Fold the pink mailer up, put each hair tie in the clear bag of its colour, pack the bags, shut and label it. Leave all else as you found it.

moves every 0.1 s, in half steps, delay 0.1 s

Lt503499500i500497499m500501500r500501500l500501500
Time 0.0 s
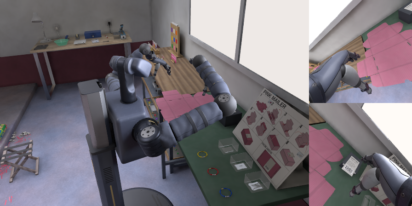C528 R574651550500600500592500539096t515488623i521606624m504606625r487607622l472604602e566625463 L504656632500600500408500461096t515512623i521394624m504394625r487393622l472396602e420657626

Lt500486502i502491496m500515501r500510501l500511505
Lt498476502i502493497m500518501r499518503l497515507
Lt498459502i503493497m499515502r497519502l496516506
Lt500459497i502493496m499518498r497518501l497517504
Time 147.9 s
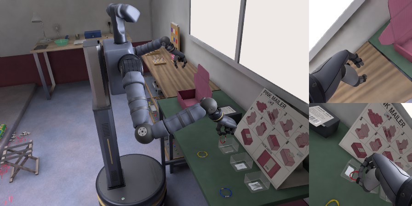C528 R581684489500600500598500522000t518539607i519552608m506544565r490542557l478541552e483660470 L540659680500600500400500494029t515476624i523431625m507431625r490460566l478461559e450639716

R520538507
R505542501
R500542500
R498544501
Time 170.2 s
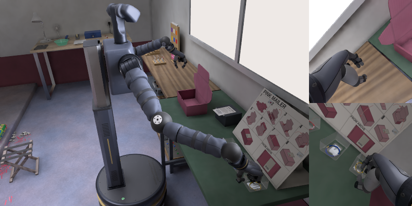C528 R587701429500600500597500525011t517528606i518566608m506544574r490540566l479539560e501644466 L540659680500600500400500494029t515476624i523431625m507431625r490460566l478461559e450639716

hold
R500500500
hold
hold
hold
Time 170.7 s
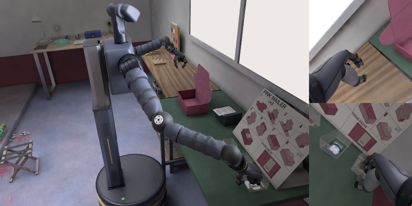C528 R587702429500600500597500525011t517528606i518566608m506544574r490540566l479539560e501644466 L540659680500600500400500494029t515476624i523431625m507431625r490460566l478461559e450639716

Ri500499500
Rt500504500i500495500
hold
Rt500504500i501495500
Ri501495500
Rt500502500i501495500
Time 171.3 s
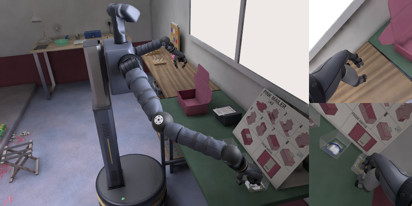C528 R587702429500600500597500525005t518532607i518561608m506544574r490540566l479539560e501644466 L540659680500600500400500494029t515476624i523431625m507431625r490460566l478461559e450639716

Rt500502500i500495500
Rt500503500i500495500
Rt500503500i500495500
Rt500503500i501495500
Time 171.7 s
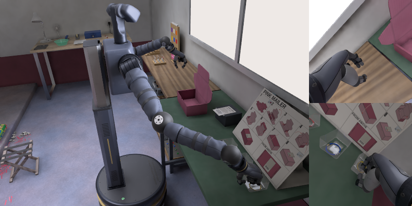C528 R587702429500600500597500525000t518535607i519555608m506544574r490540566l479539560e501644466 L540659680500600500400500494029t515476624i523431625m507431625r490460566l478461559e450639716

Rt500503500i501495499
Rt500503500i501495499
Rt500504499i501496498
Rt500505499
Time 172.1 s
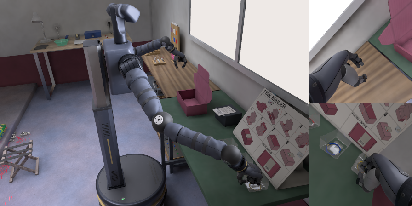C528 R587702429500600500597500525000t518537607i519551609m506544574r490540566l479539560e501644466 L540659680500600500400500494029t515476624i523431625m507431625r490460566l478461559e450639716

Rt500502499i500496498
Rt500502498m500500499r500500499
Rt501505497i501494496m500500497r500500497l500500498
Rt501507496i502493495l501500497
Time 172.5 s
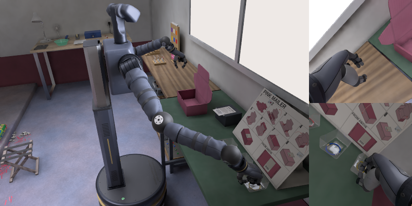C528 R587702429500600500597500525000t518538607i519551609m506544574r490540566l479539560e501644466 L540659680500600500400500494029t515476624i523431625m507431625r490460566l478461559e450639716

Rm500500497r500500497
R498484501m500500497r500500497l501501497
R498460501m500500497r500500497
R492434507m500500497r500500497l500500498
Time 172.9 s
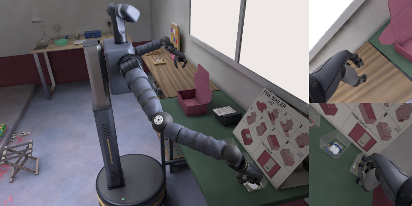C528 R587699429500600500597500525000t518538606i523550608m506544570r490540562l479540556e499643465 L540659680500600500400500494029t515476624i523431625m507431625r490460566l478461559e450639716

R486416515m500500497r500500497l500500498
R480416533m500500497l500500498
R477428551m500500497r500501497l500501498
R474452574m500500497l500501498
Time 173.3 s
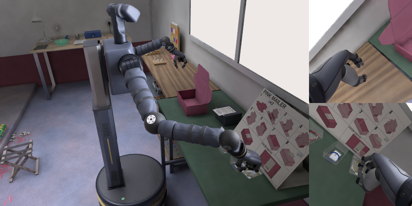C528 R584683435500600499597500525000t518538606i523550608m506544566r491540559l479540553e488641459 L540659680500600500400500494029t515476624i523431625m507431625r490460566l478461559e450639716

R474476593
R474492604m500501498r499501499l500501499
R474494609l500501499
R474494609r499502499
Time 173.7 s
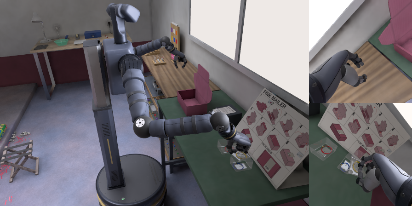C528 R578677455500600499597500525000t518538606i523550608m506545563r490541557l478541552e478647460 L540659680500600500400500494029t515476624i523431625m507431625r490460566l478461559e450639716

R474496609
R482498579e486508504
R491498536
hold
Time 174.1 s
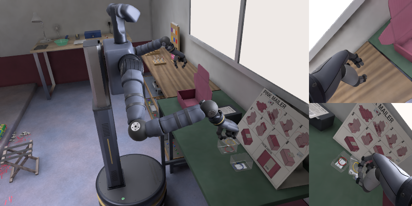C528 R574676475500600499597500525000t518538606i523550608m506545563r490543556l478542551e475649461 L540659681500600500400500494029t515476624i523431625m507431625r490460566l478461559e450638716

hold
hold
hold
hold
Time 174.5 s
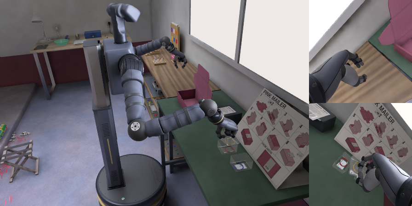C528 R574677475500600500597500525000t518538606i523550608m506545563r490543556l478542551e475649461 L540659680500600500400500494029t515476624i523431625m507431625r490460566l478461559e450638716

B498500500
B489500500
R499500498 B474500500
B460500499
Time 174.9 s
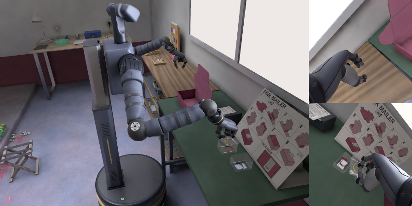C528 R571677474499600500597501526000t518538606i523550608m506545563r490543556l478542551e470649460 L536660680499600500400499493029t515476624i523431625m507431625r490460566l478461559e444638715

B452500498
B452500497
B459500498
B473500498
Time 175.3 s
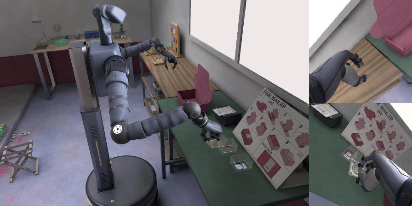C528 R551676469500600500597500526000t518538606i523550608m506545563r490543556l478542551e451649455 L517659675500600500400500494029t515476624i523431625m507431625r490460566l478461559e425638710

B489500499
hold
hold
hold
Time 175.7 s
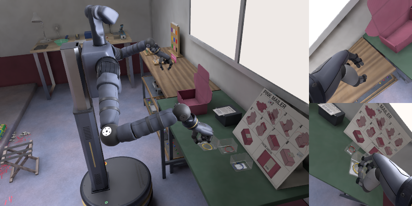C528 R546677468500600500597500525000t518538606i523550608m506545563r490543556l478542551e447649454 L514659674500600500400500494029t515476624i523431625m507431625r490460566l478461559e423638710

hold
hold
hold
hold
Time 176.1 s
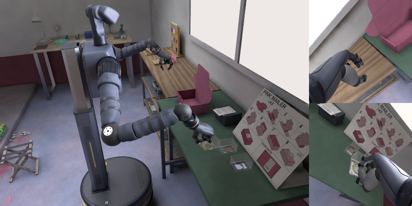C528 R547677468500600500597500525000t518538606i523550608m506545563r490543556l478542551e448649454 L513659674500600500400500494029t515476624i523431625m507431625r490460566l478461559e423638710

hold
hold
R502500546
R506502592501502497500
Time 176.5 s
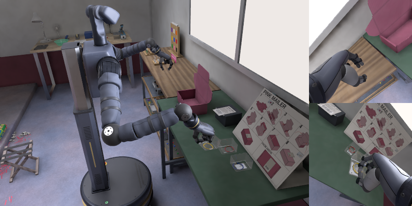C528 R547677469500600500597500525000t518538606i523550608m506545563r490543556l478542551e448649454 L513659674500600500400500494029t515476624i523431625m507431625r490460566l478461559e422638710

R508500610501504497500
R508500610501504497500
R507500608501504497500
R507502608
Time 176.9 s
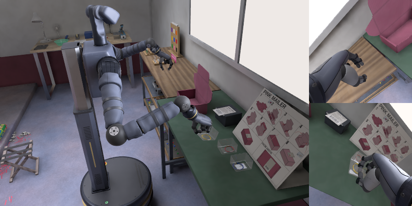C528 R549677493502600500597498523000t518538606i523550608m506545563r490543556l478542551e455651457 L513659674500600500400500494029t515476624i523431625m507431625r490460566l478461559e422638710

R507502608502502496500
R508500607502502496500
R507500608501502497500e555544560
R507500608501504497500
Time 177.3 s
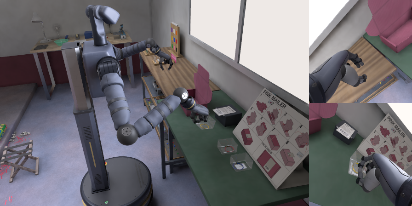C528 R551677516504600500598496521000t518538606i523550608m506545563r490543556l478542551e467658467 L513659674500600500400500494029t515476624i523431625m507431625r490460566l478461559e423638710

R507502608
R508502607502502496500
R507502608
R502500608502502499500
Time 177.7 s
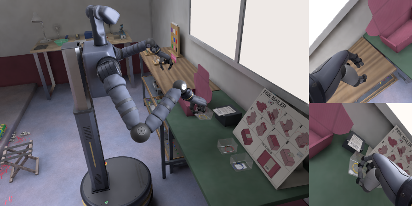C528 R553678540506600501598494519000t518538606i523550608m506545563r490543556l478542551e479666483 L513659674500600500400500494029t515476624i523431625m507431625r490460566l478461559e423638710

R498500606
R494502606500502500500
R489502607499502503500
R484500605499502505500
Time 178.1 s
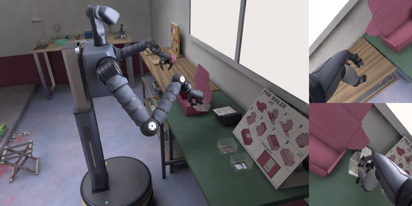C528 R553678564505600501598494517000t518538606i523550608m506545563r490543556l478542551e487670503 L513659674500600500400500494029t515476624i523431625m507431625r490460566l478461559e423638710

R481500605499500505500
R479500606499500505500
R479500606500500504500e527484580
R480500607500498504500e542464561
